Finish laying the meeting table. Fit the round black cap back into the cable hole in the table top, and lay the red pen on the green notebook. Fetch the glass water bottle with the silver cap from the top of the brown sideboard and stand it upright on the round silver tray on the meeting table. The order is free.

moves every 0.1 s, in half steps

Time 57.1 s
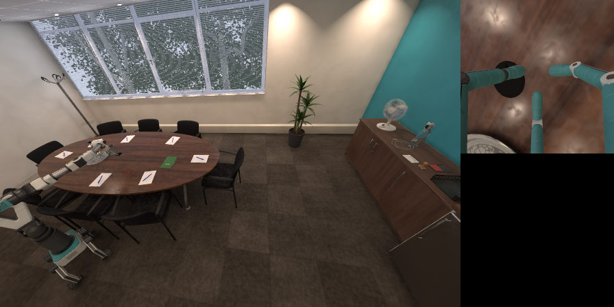C539 R070806660507591541486541410030t500478698i518510698m482511698e079736540

R620490384482504504500t500511497i487493496m513493496e568440436
R617490386482504504500t500492503i509505504m491505504e561454438
R619490386482504504500t500495502e557466439
R619492386482502504500e553478442
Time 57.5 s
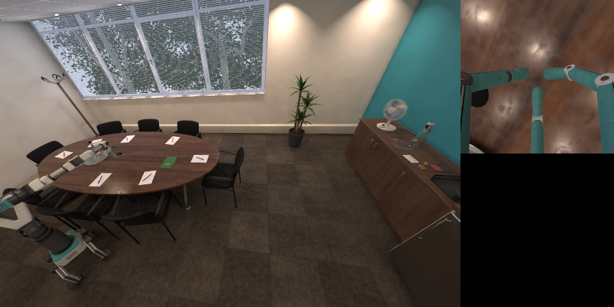C539 R088805642506594532483533407027t500479699i517510699m483510699e090725528

R616492387482502504500
R616492387482502504500
R616492387482502504500
R616492387482502504500
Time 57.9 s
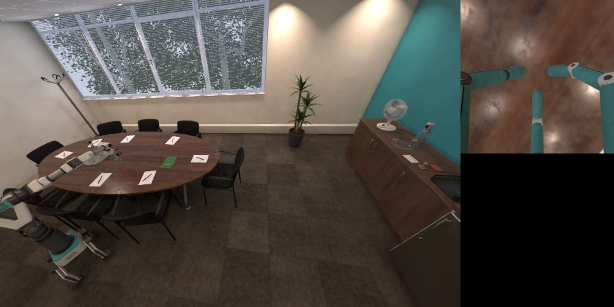C539 R106805625504597524482524405033t500477700i520511700m480511699e099721518

R616492387482504504500
R616492387482504502500
R616496389482504502500e528514461
R616504389482502502500
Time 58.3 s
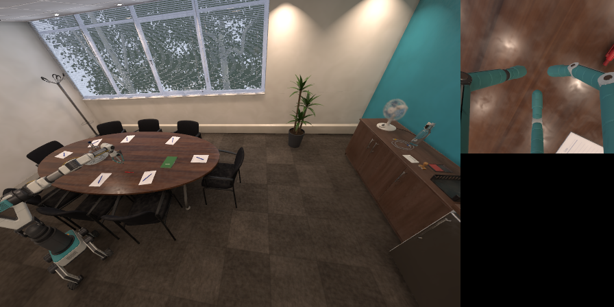C539 R123804608503599515480515403033t500477700i520511700m480511699e104719509

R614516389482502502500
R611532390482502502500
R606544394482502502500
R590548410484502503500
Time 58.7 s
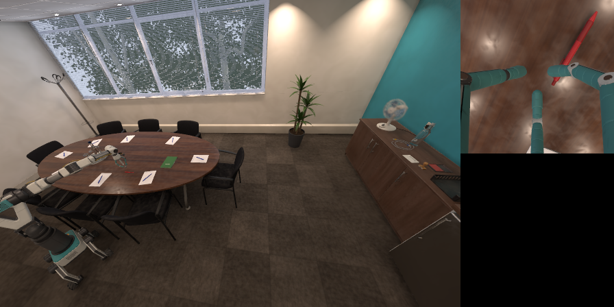C539 R138807594501600507479507403033t500477700i520511700m480511699e108722502

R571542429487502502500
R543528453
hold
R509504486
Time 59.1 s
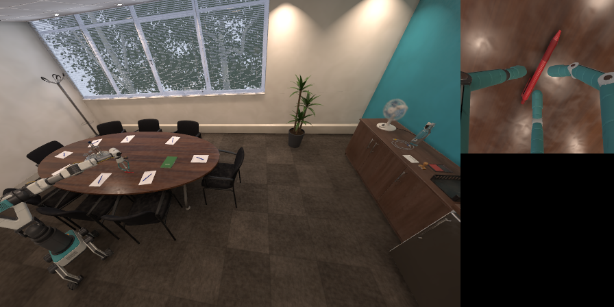C539 R149814583500600501478501402033t500477700i520511700m480511699e110726501

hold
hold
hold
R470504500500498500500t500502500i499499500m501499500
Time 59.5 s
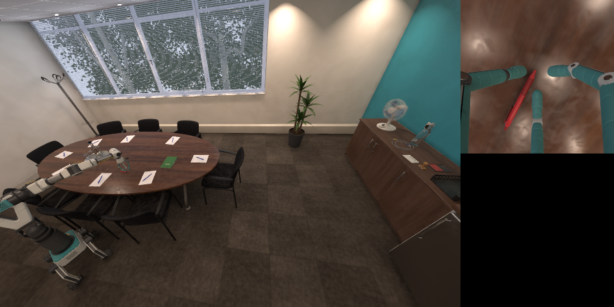C539 R149814582500600500478500402033t500477700i520511700m480511699e110726501

R442508503500496500500t500504499i495497499m504498499
R416512505500492500500t500509498i489494497m510494497
R409514507500492500500t500501500i500501500m500500501
R418522506499492502500t500497501i504502501m497502501
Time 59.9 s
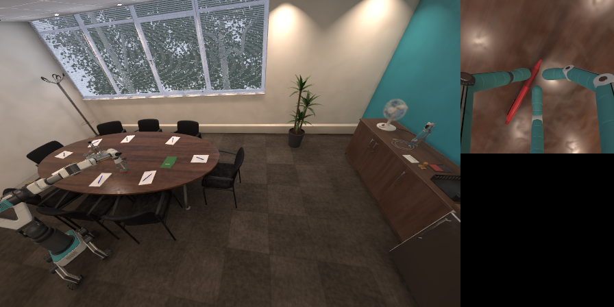C539 R141815583501600500480500402019t500483698i513507698m486508698e110723499

R433528505t500495501e499514510
R455534502m498501500
R475536500
R488526498
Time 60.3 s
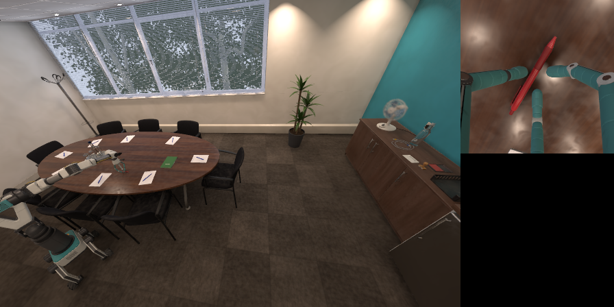C539 R131821584500600500483500401030t500478699i519510700m481511699e110723499

hold
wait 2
Ri500501500
hold
R501500496t500505500i496498500m504498500
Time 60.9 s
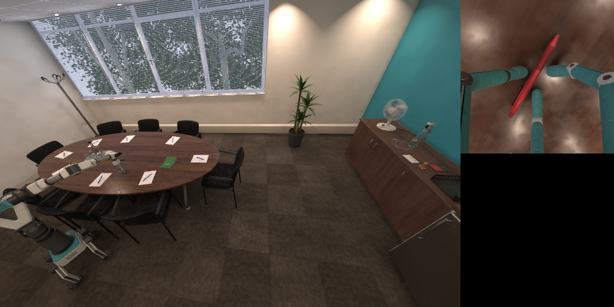C539 R131823585500600500483500401030t500478699i519510699m482511699e110724499

hold
Rt500505500i496498500
Rt500505500i496498500m504498500
R499502497t500505500i496498500m504498500
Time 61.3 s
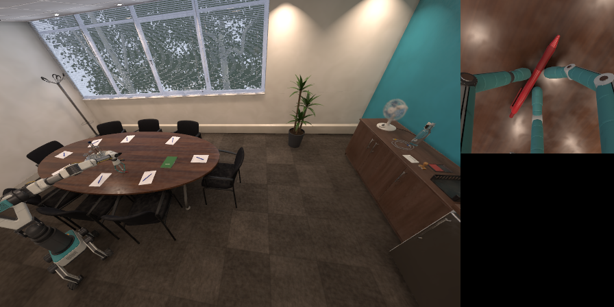C539 R131823584500600500483500401020t500484699i515508699m486508699e110724499

Rt500505500i496498500m504498500
Rt500501500i496498500m504497500
Rt500499500i500501500m504497500
Ri501500500m504497500
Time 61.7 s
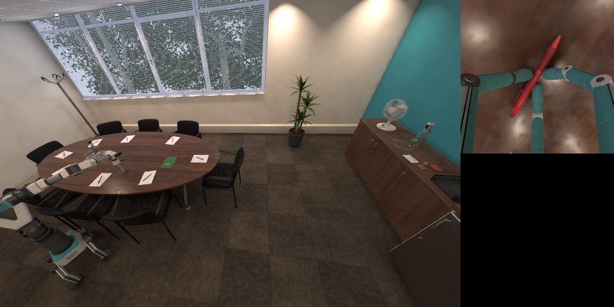C539 R131822584500600500483500401015t500486700i512507700m488507700e110724499

Rm505497500
Rt500501500m505497500
Rm505496500
Rm505496500
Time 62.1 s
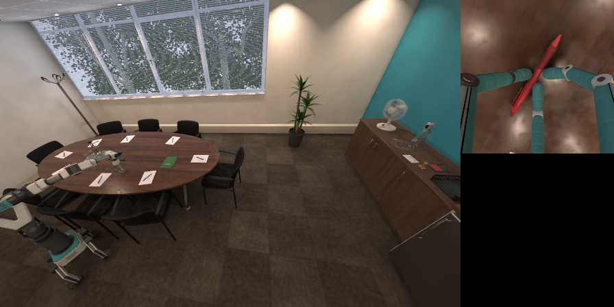C539 R130822584499600500483500401014t500485700i513507700m491506700e110724500

Rm505496500
Rm505496499
Rm506496499
Rt500506498i494497498m507495497
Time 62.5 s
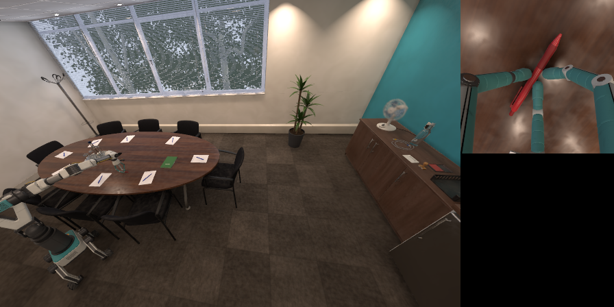C539 R130822584499600500483500401013t500485700i513507700m493505700e110724500

Rt500511496i487493495m513492494
R503502497t500516494i483490493m518488491
hold
R501498496
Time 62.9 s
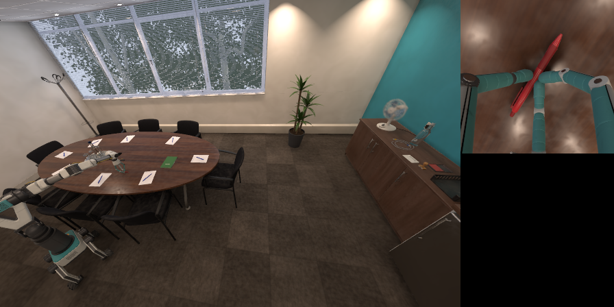C539 R130823585500600500483500401005t500487699i506505697m497505699e110725500

R501496496
R501494496
R501490496
R499482497
